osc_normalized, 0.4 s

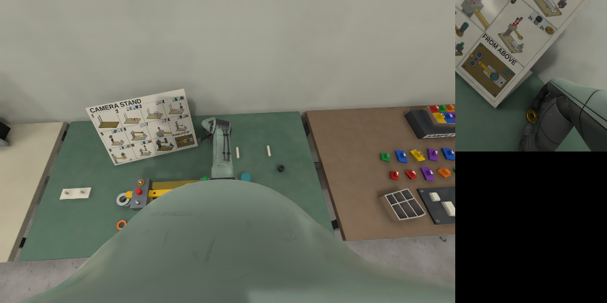R 717 52 -1, 0 0 -100, 94 34 0, 23, tips 22 27 129, 22 85 130, 8 52 90, -13 49 80. Base. Camera 96 -4 942, 49 -3 -87, -6 -100 0

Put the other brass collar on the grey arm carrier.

[-0.001, 0.000, -0.005, 0.000, 0.000, 0.000, 0.73, 0.000, 0.030, 0.000, 0.000, -0.031, 0.006, 0.000, 0.000, 0.000, 0.000, 0.000, 0.000, 0.000, 0.000, 0.000]
